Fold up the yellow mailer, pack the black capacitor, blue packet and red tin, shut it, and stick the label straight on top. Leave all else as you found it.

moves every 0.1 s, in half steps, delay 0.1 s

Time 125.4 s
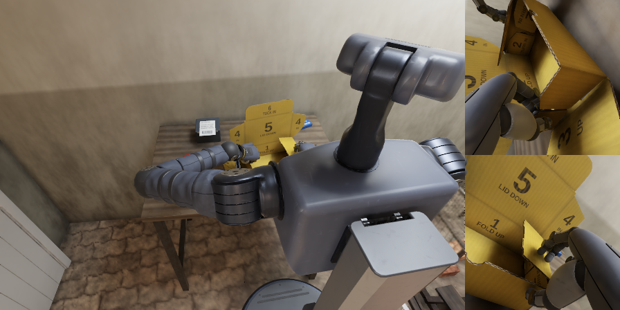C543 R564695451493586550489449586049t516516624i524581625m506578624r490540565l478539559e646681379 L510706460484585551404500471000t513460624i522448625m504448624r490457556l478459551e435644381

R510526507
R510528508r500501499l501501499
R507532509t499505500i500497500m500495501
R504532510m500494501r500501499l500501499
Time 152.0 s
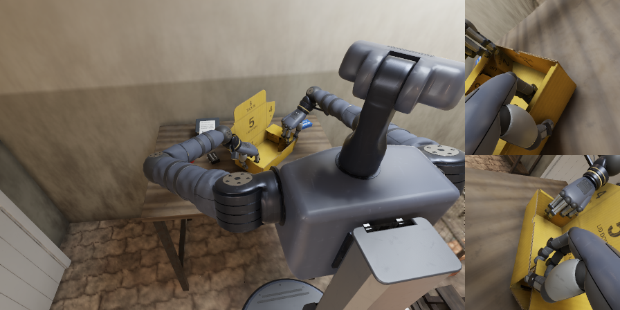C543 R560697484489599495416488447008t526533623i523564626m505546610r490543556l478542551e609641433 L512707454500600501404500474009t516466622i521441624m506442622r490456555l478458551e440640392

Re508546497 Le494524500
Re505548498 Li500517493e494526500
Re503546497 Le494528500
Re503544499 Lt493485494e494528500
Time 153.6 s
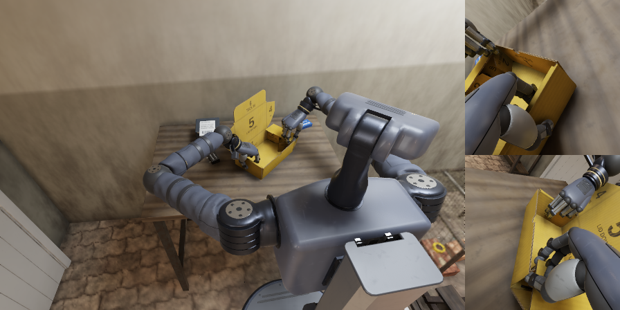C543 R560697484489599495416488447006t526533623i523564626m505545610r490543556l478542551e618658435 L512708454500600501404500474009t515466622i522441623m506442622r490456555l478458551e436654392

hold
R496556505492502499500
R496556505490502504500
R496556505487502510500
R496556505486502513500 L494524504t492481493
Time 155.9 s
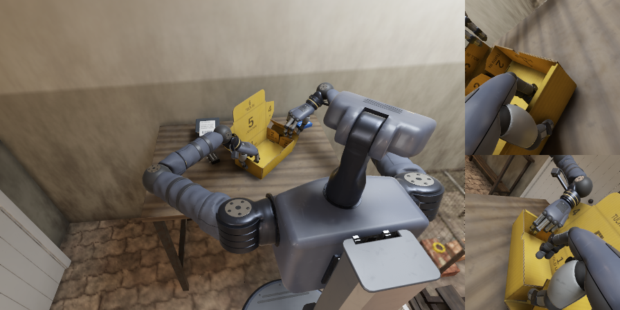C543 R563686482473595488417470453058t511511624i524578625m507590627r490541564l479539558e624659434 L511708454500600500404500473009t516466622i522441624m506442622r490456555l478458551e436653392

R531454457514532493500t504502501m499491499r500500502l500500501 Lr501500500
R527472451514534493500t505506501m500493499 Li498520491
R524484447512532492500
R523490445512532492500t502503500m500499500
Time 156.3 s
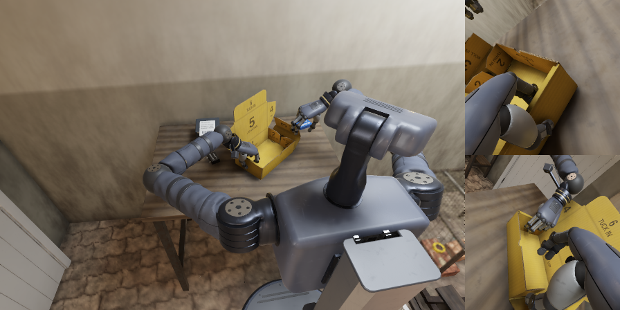C543 R571676471478597506405480474058t514510624i524582625m507583625r490541566l478539559e651661423 L511708455500600500404500474009t516466622i523441624m506442622r491456555l478458551e436653392

R523492445513530495500 Lt490478491i497521491
R520492448513528495500
R511496470508518497500 Lt490478490r499501500
hold
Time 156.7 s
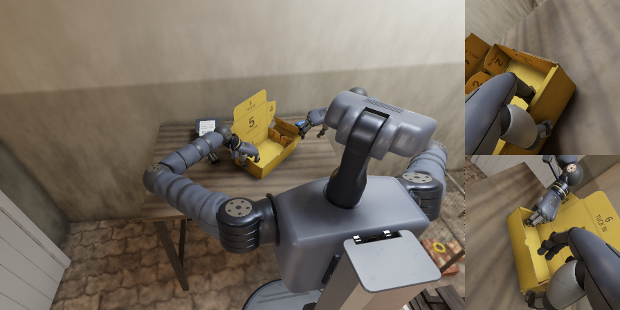C543 R575674461484597519401485491056t515511624i524582625m506583625r490541566l478539559e662660414 L512708454500600500403500474008t513466622i517443623m506442622r490456555l478458551e436653392

R498506506 Li503519491
Lt493477490
Li503518491
L491522505t494477490
L491512505
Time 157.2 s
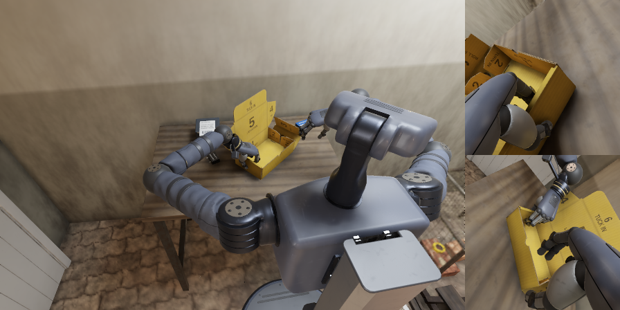C543 R576674461484597519401485492056t515511624i524582625m506583625r490541566l478539559e664660413 L512708454499600500403499474009t513466622i517443623m506442622r490456555l478458551e436653392

L491504505t497491499i506503499m501498503r500504512l501503509
L494502504t501501502i506495501m501499503
Lt502503502i505494502m500501502
R500500500 Lt500504501m500504501r500500503
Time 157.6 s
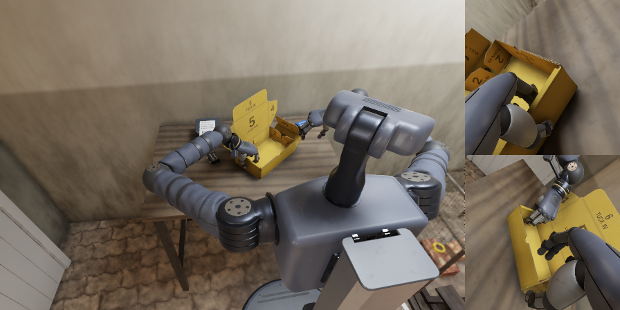C543 R575674462484597518401485492056t515511624i524582625m506583625r490541566l478539559e664660413 L511707455499600500403499474012t515467623i522440624m507440625r490460563l479461558e436653392

Li501497501m500505500
Lm500505500
Lm500506500
L500500500t500497500i500502500m500501500
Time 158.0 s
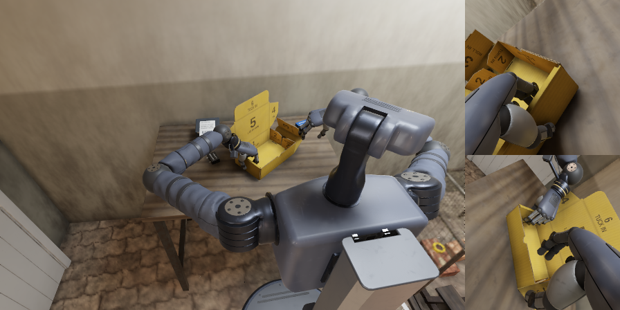C543 R575674462484597518401485492056t515511624i524582625m506583625r490541566l478539559e664660413 L511708455500600499403499475015t515470624i524435625m506446625r490460566l479461560e436653392

Lt501492498i499504499m500502498r500500499l500500499
Lt501491498i499505499r500500497l501500497
Lt500494499i500502500
Lt500494499i500502500r500500497l501500497
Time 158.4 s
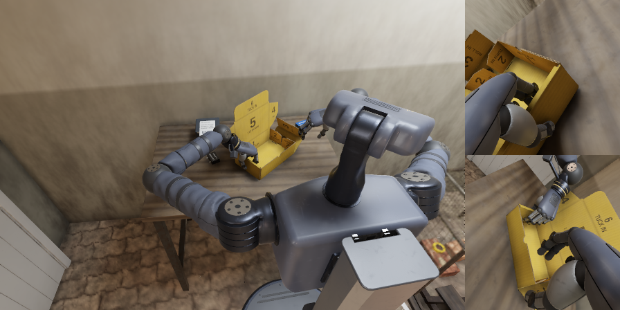C543 R575674462484597518401485492056t515511624i524582625m506583625r490541566l478539559e664660413 L511708455500600499403499475010t515468624i523438625m507447625r490460564l479461558e436653392

Lt500494498i500502499r500500497l500500497
Lt500492498i500504499m499503499
Lr500500497l500499498
Lt499491498l501499498
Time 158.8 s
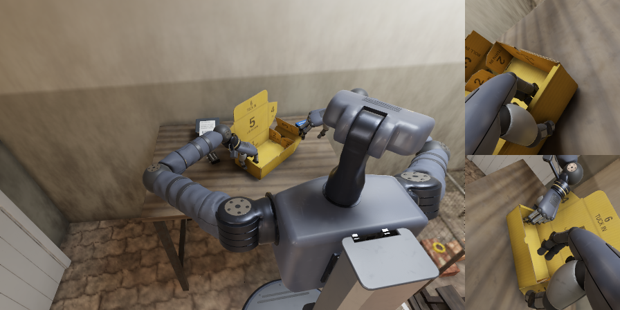C543 R575674462484597518401485492056t515511624i524582625m506583625r490541566l478539559e664660413 L511708455499600499403499475009t516467624i524439625m506448624r490459562l479461555e436653392

Li499503499r500499497l501499498
Lt499490497l500499498
Lr500499497
Ll500499498
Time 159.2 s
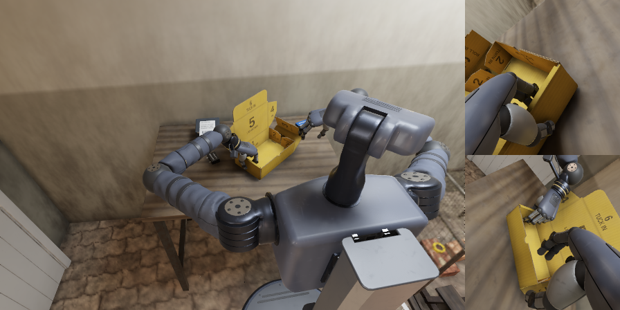C543 R575674462484597518401485492056t515511624i524582625m506583625r490541566l478539559e664660413 L511708455499600499403499475008t516467624i523439625m506448624r490458559l479459553e436653392

Lt499489497i500504499r500499497
L501500498l500499499
L500498496
L500498496
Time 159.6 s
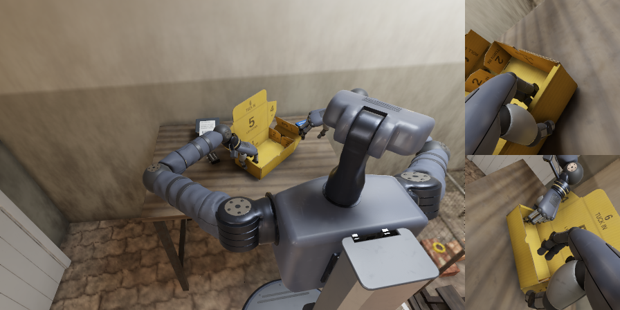C543 R575674462484597518401485492056t515511624i524582625m506583625r490541566l478539559e664660413 L511708454499600499403499475008t516467624i524439625m506448624r490457557l478458551e436653392

L500498496r500500499
Lt498490497
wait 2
L500498500t499495499i499502500m500501500
L500494500t500501500i500499500m500499500
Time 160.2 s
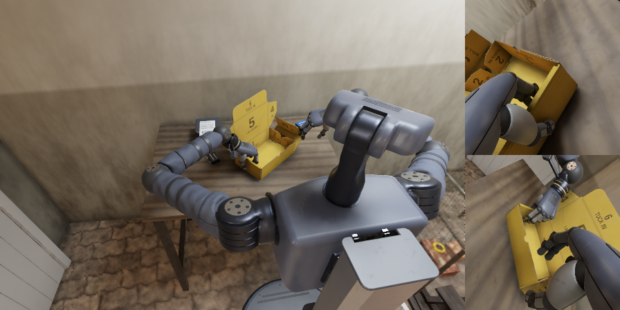C543 R575674462484597518401485492056t515511624i524582625m506583625r490541566l478539559e664660413 L511707454499600499403499475008t516467624i524439625m506448624r490456556l478458551e435653392

Lt500502500i500498500m500498500
Lt500500499i500499500m500499500
L500498500500492500500t500499500
L501498498500478500500t500499500m500499500
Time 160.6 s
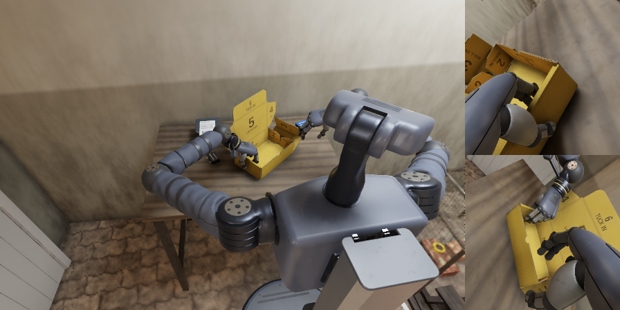C543 R575674462484597518401485492056t515511624i524582625m506583625r490541566l478539559e664660413 L511707454500600499403499474012t516469624i524437626m506447625r490457556l478458551e435653391

L499496497500468500500t499506500i500494500m500489500r500502502l500501502
L499496497500464500500t499503500i500497500m500491501r500501504l501502503
L499496497500464500500t499503500i500497500m500491501r500501503l501502503
L500498496500464500500t500499500i500502500r500503505l501502503
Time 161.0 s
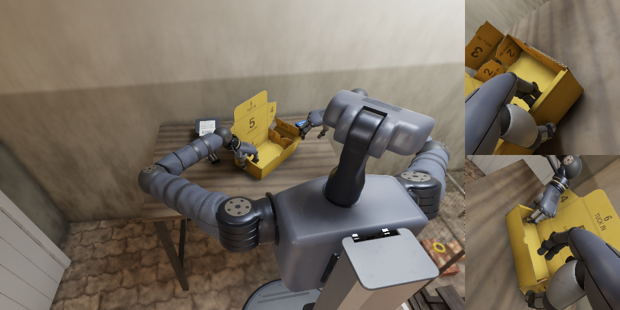C543 R575674462484597518401485492056t515511624i524582625m506583625r490541566l478539559e664660413 L511706454500600499412499453021t515472625i524434626m506438625r490458559l478460553e432651389

L499498497502464501500i500501500r500503506l500501505
L499498497502464501500r500502506e492490492
L499502497500474500500r500500505
L499504497498488499500r500499505l501500502
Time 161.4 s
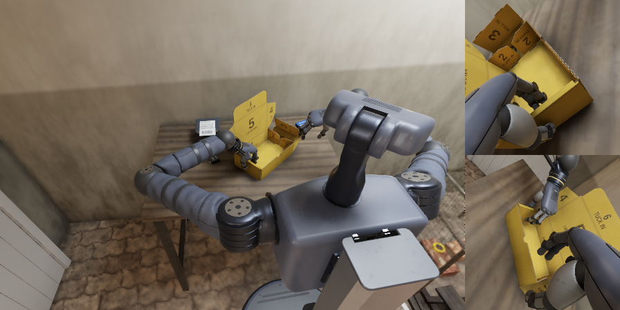C543 R575674462484597518401485492056t515511624i524582625m506583625r490541566l478539559e664660413 L511705453499600500427500432021t515471625i524435626m506435626r490461564l478461558e431649387

Lt500501500r500499505
Lt500499500i500502500m501501500
Lt500495500i500506500m501505500r500500501
hold
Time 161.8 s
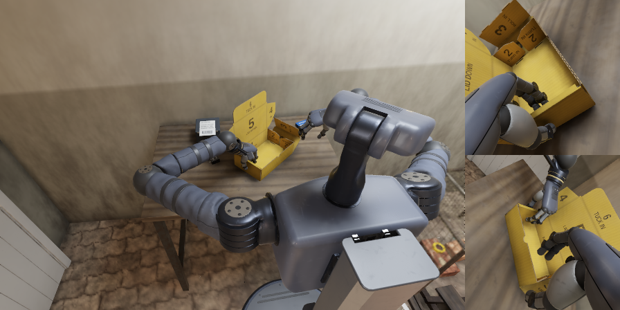C543 R575674461484597519401485492056t515511624i524582625m506583625r490541566l478539559e664660413 L511704453500600500429500430021t515472625i524435626m506435626r490460566l479461560e431649387

L498508499498500499500t500495500i500506500m500506500
Lt499500500i500506500m500506500
Li500506500m500506500r500500501
Lt500500499i500507499m500506499
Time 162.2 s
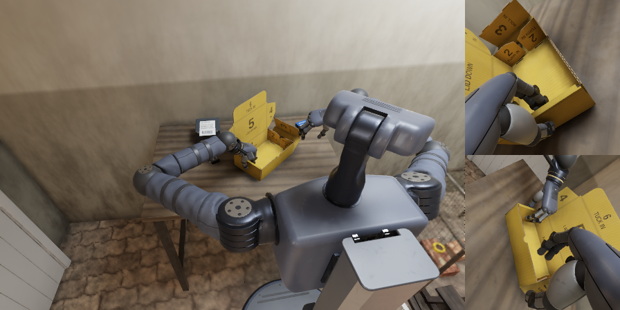C543 R575674462484597519401485492056t515511624i524582625m506583625r490541566l478539559e664660413 L511704453500600501429500430011t515468625i524442626m507442626r490460566l479461560e431649387

Lt500497499i500503499m500501499
Lt501485496i498506498m499505497r500499499l500499499
Lt502474490i497510495m499510494r500500498l500500497
Lt504468486i496514493m498513493r500500497
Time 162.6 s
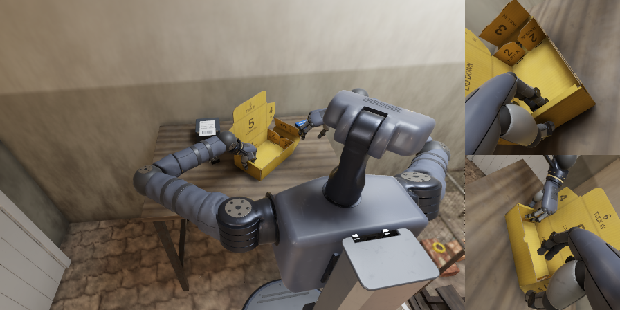C543 R575674462484597519401485492056t515511624i524582625m506583625r490541566l478539559e664660413 L511705453500600500429500430005t515467624i523447625m506446625r490459564l479461559e431649387

L500506500498510499500r500500497l501500497
L500504500498522499500i497514493m499513493r500500497
L500504500500530500500t504471487i499515493r500500497l501499498
L499504502500534500500l500500498
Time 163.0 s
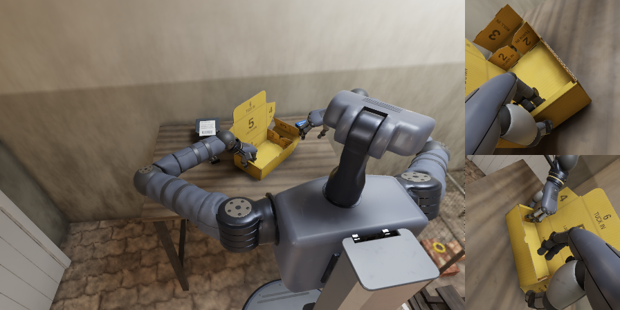C543 R575674462484597519401485492056t515511624i524582625m506583625r490541566l478539559e664660413 L511705453500600500420500440003t514465624i521446625m501448624r490460560l479461555e431649387

L500504500500534500500i499516493m504511494r500499497l500500498
L501504498500536500500
L501504498498536499500t498470487m502508496l500499498
L503504499498536499500i494517492m498507496r499499498
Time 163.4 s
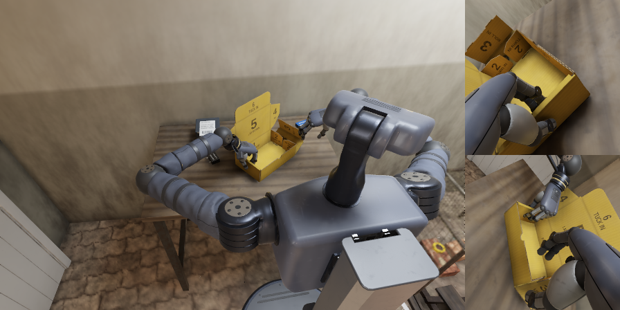C543 R575674462484597519401485492056t515511624i524582625m506583625r490541566l478539559e664660413 L511705453500600500408500461003t520466624i526445625m507450623r491459558l479460553e433651389

L503504499500536500500e513500516
L503504499500536500500
L500504500498526499500i491513494m500512494r500498499l500499499
L500504500498514499500
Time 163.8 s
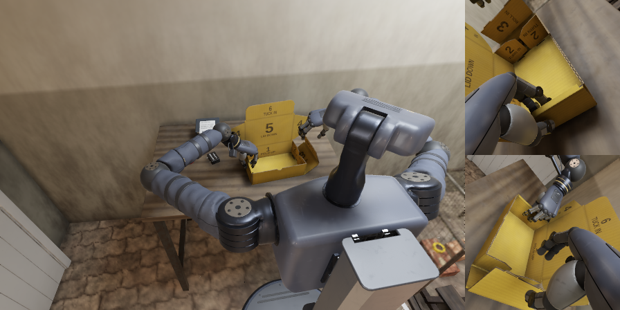C543 R575674462484597519401485492056t515511624i524582625m506583625r490541566l478539559e664660413 L511705453500600500402500482004t516466624i527447625m505447624r490458556l478459552e435651392

hold
Li497516493m499512494
Rt500501500i500499500m500499500
R514506508491498505500t500509500i500491500m500491500 L500506500t502464481i499519490m500516491
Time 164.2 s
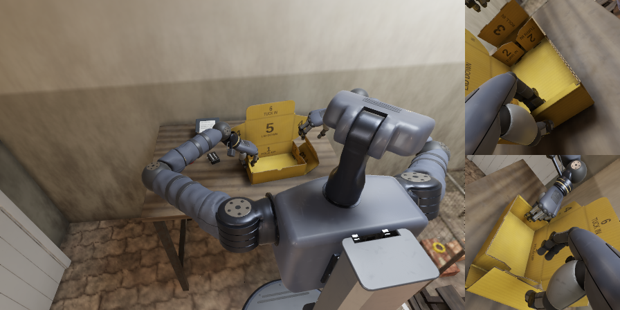C543 R575674462484597519401485492056t515511624i524582625m506583625r490541566l478539559e664660413 L511705453500600500401500484003t514465624i519447625m504447625r490457556l478459551e436651393

R533516518480494516500t500512500i500488500m500488500 L500508500t504462480i501520490m501517490
R546524526475490524500t500507500i500492500m500492500 L500512500t504462480i500521490
R548530525473490528500t501510499i499496500m500496499r500500499l501500499e503520488 L501514498t502462480i496520490
R545540521479492530500t500501500i500497500m500496500r500499500l501500500 L499516497m499515492
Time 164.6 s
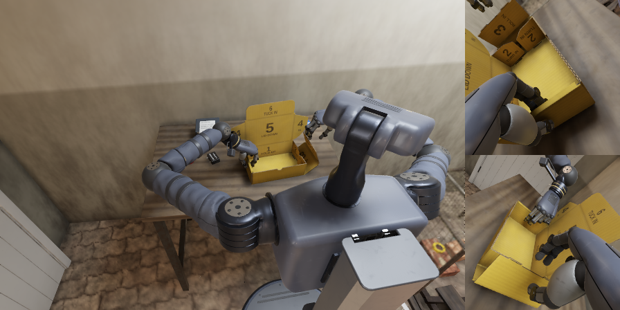C543 R582678465471596504405472490036t515521624i524572625m506572625r490541566l478539559e665663411 L511705453500600500401500484003t516465624i523447625m507447624r490457556l478459551e436651393

R541552515486496533500t500502500i500496500 L499518497
R531562509492498536500i500499500m500499500l500500501 L499520497
R521570507493498536500t501514497i499493499m500494498r500500499l500500499 L499522497m500517491
R509570504494500534500t500500501i500501500m500501500r500500501l500500501 L498526499
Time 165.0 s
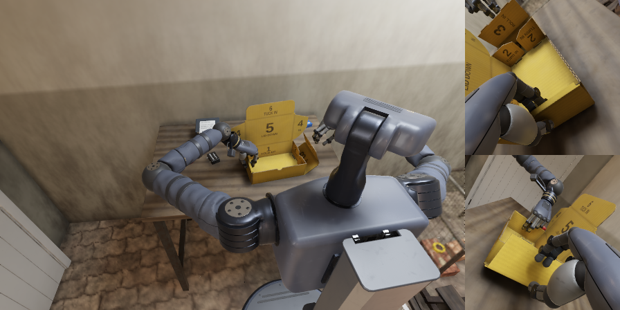C543 R589690467446584493417445491026t515526623i523568625m506568625r490540566l479539559e665674405 L511705453500600501401500483003t515465624i523447625m505447624r490457556l478459551e436652392

R497566501496500529500i500501500m500501501r500500501 L499528497t505461479i496519491m500517490
R483544499498500521500t499494501r500500501l500500501 L499528497
R470514498498500514500t500499500i500500501m500500501
R464494498498500510500i500499500m500499500
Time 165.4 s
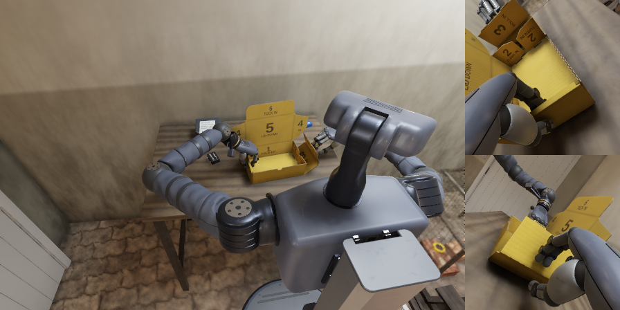C543 R587699466433573492427432492029t515525624i523568625m506569626r490540566l479539560e661681402 L511705453500600501401500483003t516465624i522447625m506447624r490457556l478459551e436652393

R462492497498500510500e490508502
R460494496498500510500 L499528497
R460496496498500510500
R460498496499500508500i501501500
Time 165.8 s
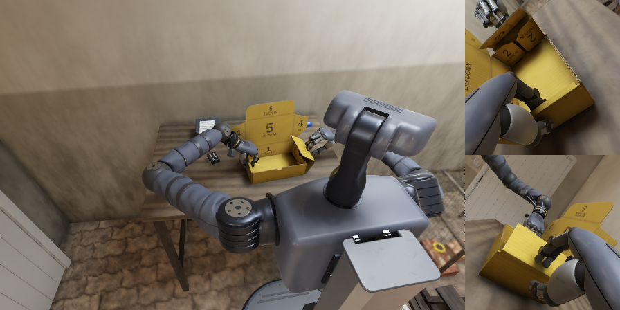C543 R578696465426567491433426493027t515525624i523567625m506568625r490540566l479539560e658684403 L511705453500600501401500484003t516465624i522447625m506447624r490457556l478459551e436652393

R460498496t500499500i500501500m500501500
R460500496500500496500
R462500497501500487500i500501500m500502500
R466500499503500477500t500498500i500502500m500503500
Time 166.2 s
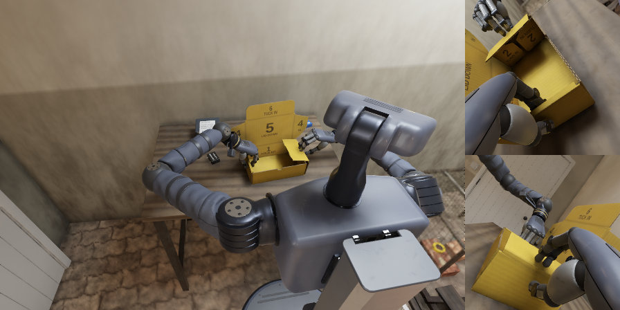C543 R570696463428569491432427493029t515525624i524568625m506569625r490540566l479539560e656685404 L511705453500600501401500484003t516465624i522447625m506447624r490457556l478459551e436652393

R470500498502500468500t500499500
R477500499502500464500t500497500i500504500m500504500e510458528
R480502500505500463500t500499500i500502500
R484504502505500463500t500495500i500504500m500506500
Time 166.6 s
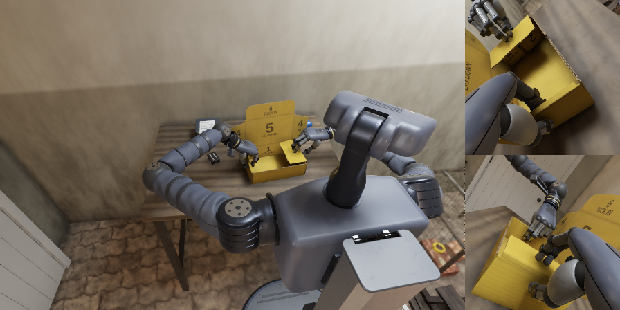C543 R565696462447584493416446491035t515522624i524572625m506573625r490540566l479539560e657678409 L511705453500600501401500484003t516465624i522447625m506447624r490457556l478459551e436652393

R485504500503500462500i500503500
R488504502503500473500t500496500m500504500
R494504504501500487500t500498500i500502500
R498504504m500499500
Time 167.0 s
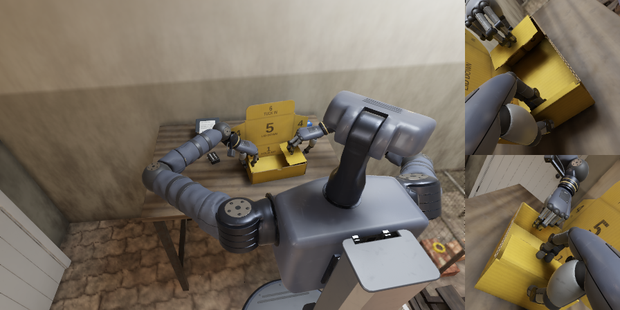C543 R564697462464593495407464490044t515518624i524575625m506578625r490540566l479539560e656673414 L511705453500600501401500484003t516465624i522447625m506447624r490457556l478459551e436652393

Rt500501500m500497500
hold
Rt500502500m500499500
Rt501507499i500497500m500498500r500500498l500500498
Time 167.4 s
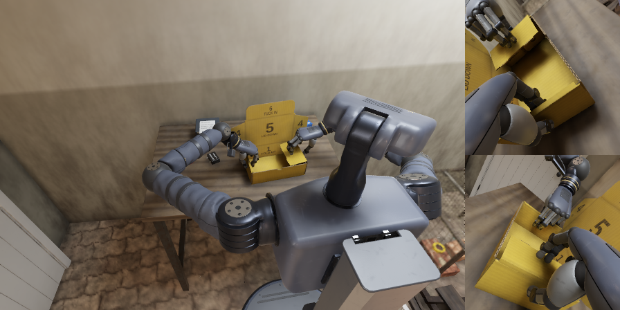C543 R564697462464593495407464490044t515518624i524576625m506577625r490540566l479539560e656673414 L511705453500600501401500484003t516465624i522447625m506447624r490457556l478459551e436652393

R500500500t501508499r500500497
Ri500497500m500497499r500500497l501500497
Ri500497500r500500497
Rm500497500r500500497l501501497
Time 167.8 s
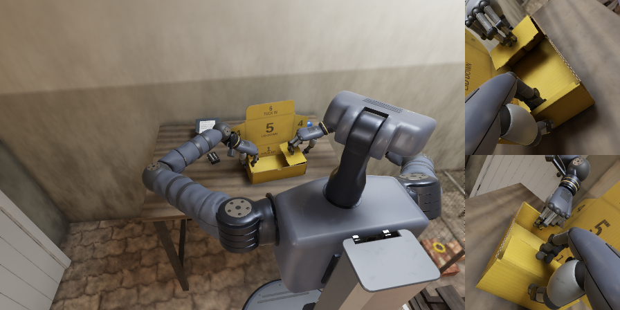C543 R564697462464593495407464490038t515521624i524573625m506575624r490540563l479539557e656673413 L511705453500600501401500484003t516465624i522447625m506447624r490457556l478459551e436652393

Rt501504500i500499500m500499500r500500497
R497502501501500498500t501503500i500501500r500501498
R496504505500500489500t501502500m500501500
R493508506502500479500r500501500
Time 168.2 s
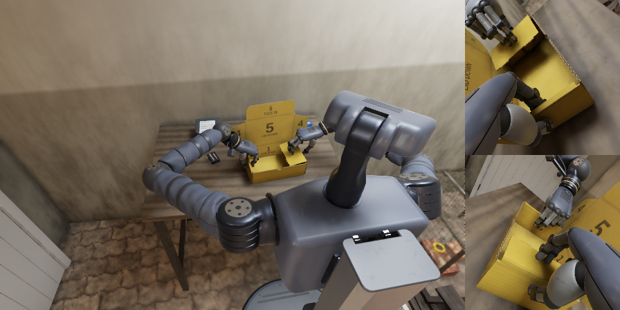C543 R564697461467594496406466490038t514520624i524573625m506575625r490540560l479540555e656672414 L511705453500600501401500484003t516465624i522447625m506447624r490457556l478459551e436652393

R493510506503500473500t500501500i500499500m500500501r500500501
R494512504504498471500t499500500i500497500m500501501r500500506l500499505
R496514505502498470500t500508499m500497500r500500505l500499504
R500514506503500473500t501508499m500497499r500500502l500500502
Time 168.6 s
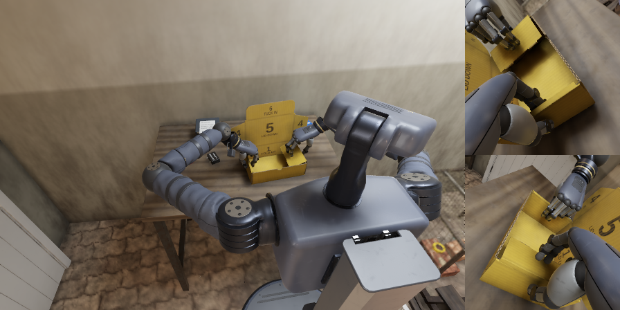C543 R564699462486599498402486488037t515521624i524571625m506575625r490540565l479539558e652668419 L511705453500600501401500484003t516465624i522447625m506447624r490457556l478459551e436652393

R502516505503500477500t501508499i500498500m500497499
R502520505502500479500i499497499m500497499r500500498l500500499
R500518506503496477500i499496499m500497500l500500499
R498516506503492473500
